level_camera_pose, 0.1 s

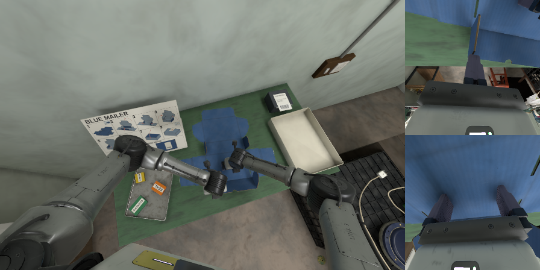R 161 869 158, 0 100 0, 99 0 14, 90. L 52 785 35, 1 100 -6, 99 -1 13, 0. Base. Head 13 69. Camera 883, 0 93 36, 100 0 0
R540717289500600500599500514090 L513696259501600494599499513000 B500500500 E500500

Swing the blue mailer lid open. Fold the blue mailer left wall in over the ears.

R540719289500600500599500513090 L511698267501599490599500514000
